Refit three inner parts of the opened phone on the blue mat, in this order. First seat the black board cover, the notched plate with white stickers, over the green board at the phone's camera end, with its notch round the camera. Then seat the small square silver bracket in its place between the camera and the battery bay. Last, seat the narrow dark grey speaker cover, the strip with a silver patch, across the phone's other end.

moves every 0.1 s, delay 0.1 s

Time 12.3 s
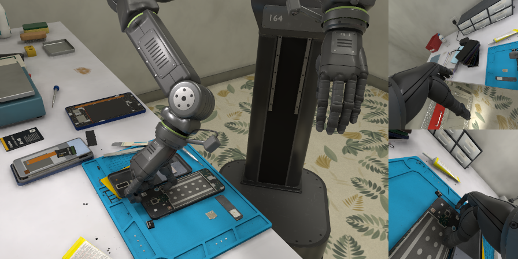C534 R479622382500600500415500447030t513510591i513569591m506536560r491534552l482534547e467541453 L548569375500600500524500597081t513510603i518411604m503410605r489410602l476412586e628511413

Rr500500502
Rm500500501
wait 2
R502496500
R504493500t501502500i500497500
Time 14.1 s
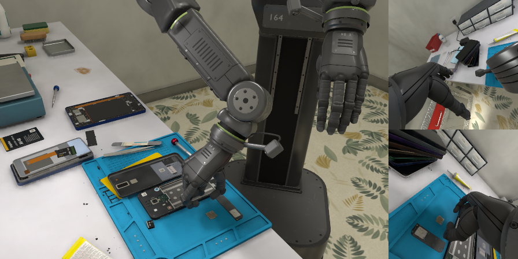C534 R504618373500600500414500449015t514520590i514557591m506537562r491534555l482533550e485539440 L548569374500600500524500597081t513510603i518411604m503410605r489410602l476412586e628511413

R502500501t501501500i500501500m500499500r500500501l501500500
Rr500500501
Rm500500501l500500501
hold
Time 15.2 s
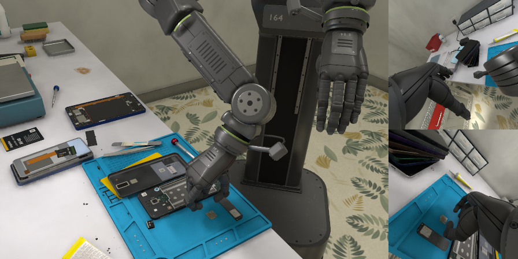C534 R505619372500600500414500449014t515521590i514558591m506537562r491534556l482533550e486539440 L548569375500600500524500597081t513510603i518411604m503410605r489410602l476412586e628511413

R503510498
R504513497
R503512498
R502510499
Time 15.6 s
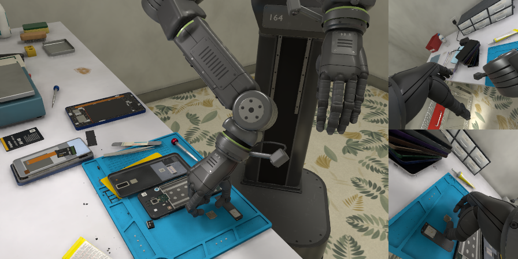C534 R506622371500600500414500449014t515521590i514558591m506537562r491534556l482533550e488541439 L548569374500600500524500597081t513510603i518411604m503410605r489410602l476412586e628511413

R501507500500501500500
hold
hold
hold
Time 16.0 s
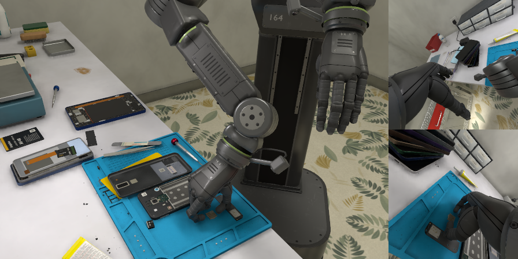C534 R506624371500600500414500449014t515521590i514558591m506537562r491534556l482533550e489544439 L548569375500600500524500597081t513510603i518411604m503410605r489410602l476412586e628511413

Rt500503500i500498501
Rt500505500i500496501
hold
Ri501495500
Ri501495500
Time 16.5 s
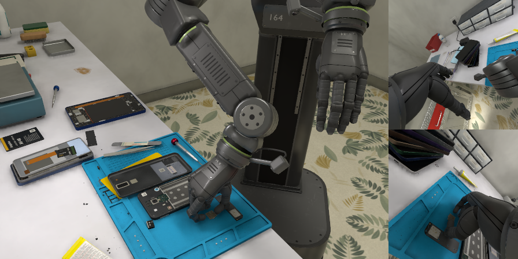C534 R506624371500600500414500450009t515525590i514556592m506537562r491534556l482533550e489544439 L548569375500600500524500597081t513510603i518411604m503410605r489410602l476412586e628511413

Rt500501500i501495500
Rt500502500i500496500
Rt500502500
Rt500500499i500498499
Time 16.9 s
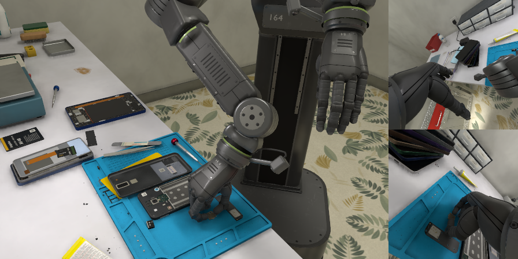C534 R506624371500600500414500449005t515526591i515551591m506537562r491534556l482533550e489544439 L548569375500600500524500597081t513510603i518411604m503410605r489410602l476412586e628511413

Rt501503498i501496498m500500498r500500498l501500498
Rt501506497i502493497m500500497
Ri501493497r500500497
Rt501507497i501492497m500500497l501500498
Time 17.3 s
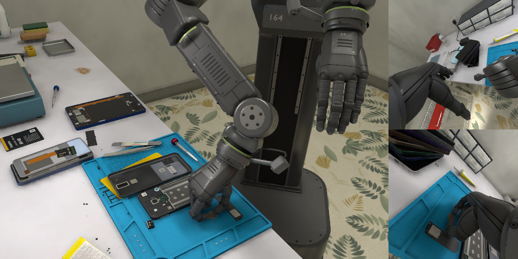C534 R506624371500600500414500449005t515526590i516551591m506537560r491534554l482533549e489544439 L548569375500600500524500597081t513510603i518411604m503410605r489410602l476412586e628511413

Rt501508497r500500498
Rm500500497r500500498l500500498
Rr500500498l500500498
hold
Rt500508496m500500498r500500498l500500498
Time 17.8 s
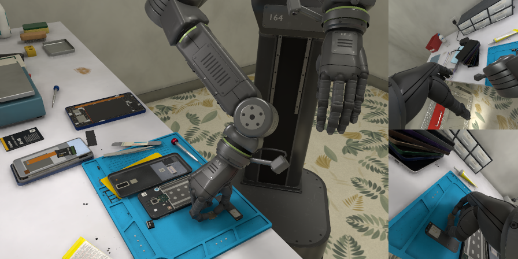C534 R506624371500600500414500449005t515526591i515550592m506537556r492534551l482533546e489544439 L548569375500600500524500597081t513510603i518411604m503410605r489410602l476412586e628511413

hold
R500498501
R500494501m500501498r500501498l500501499
R499488502
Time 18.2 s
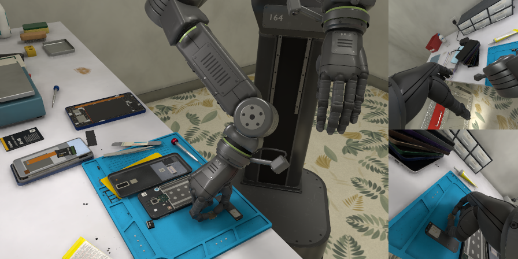C534 R506624371500600500414500449005t514526591i515550592m506537555r492534549l482533544e489544439 L548569375500600500524500597081t513510603i518411604m503410605r489410602l476412586e628511413

R497483503
R490481506
R478484511500501500500
R466489516
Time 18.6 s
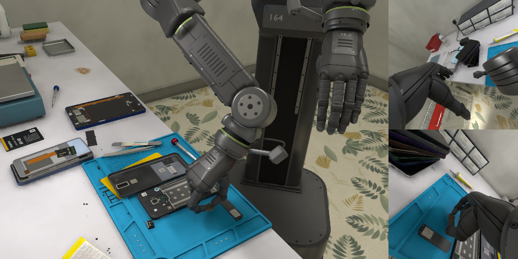C534 R504619372500600500414500449005t514526591i515550592m506538553r492535548l482534543e487540439 L548569375500600500524500597081t513510603i518411604m503410605r489410602l476412586e628511413

R457495520
R457500521500501500500
R463503518
R473506514
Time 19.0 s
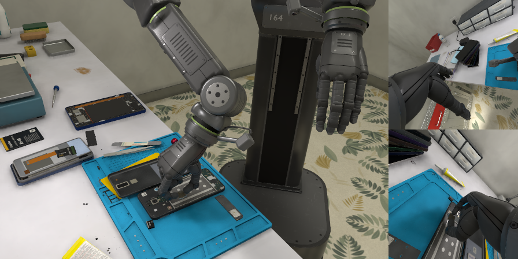C534 R491618378500600500413500450005t514526591i515550592m506538553r492535548l482534543e476537446 L548569375500600500524500597081t513510603i518411604m503410605r489410602l476412586e628511413

R482508509500501501500
R489509506
R494509503500502500500
R498506502
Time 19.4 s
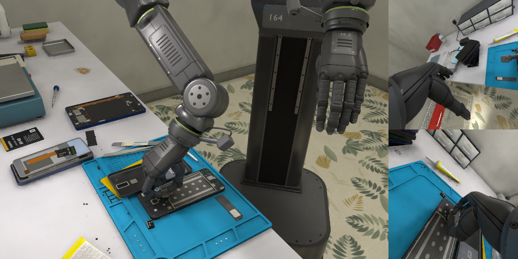C534 R484621381499600500413499451005t514526591i515550592m506538553r492535548l482534543e472538449 L548569375500600500524500597081t513510603i518411604m503410605r489410602l476412586e628511413

R500503501500501500500
hold
hold
hold
hold
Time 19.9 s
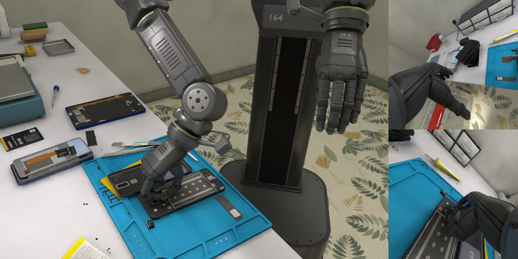C534 R484622381500600500412500452005t514526591i515550592m506538553r492535548l482534543e472539449 L548569375500600500524500597081t513510603i518411604m503410605r489410602l476412586e628511413

hold
R501499501
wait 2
R501500501500501500500
R501501501500502500500
hold
R500500501500502500500
hold
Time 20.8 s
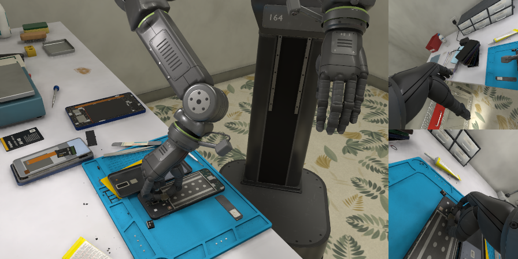C534 R484622381500600500411500454005t514526591i515550592m506538553r492535548l482534543e472539449 L548569375500600500524500597081t513510603i518411604m503410605r489410602l476412586e628511413

hold
hold
Rt501504499i501496498
Rt500501500i500499500
Rt500499500i500501500
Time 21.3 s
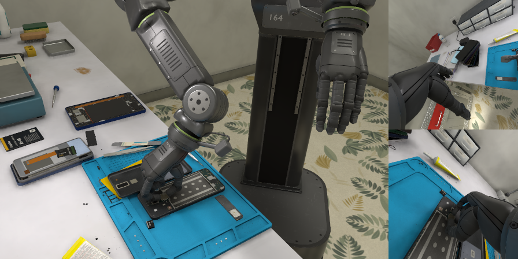C534 R484622381500600500411500455005t514526591i516550592m506538553r492535548l482534543e472539449 L548569375500600500524500597081t513510603i518411604m503410605r489410602l476412586e628511413

Rt500498500i500502500
Rt500497500i500503500
Rt500499500i499504500m500499502r500500502l500500501
hold
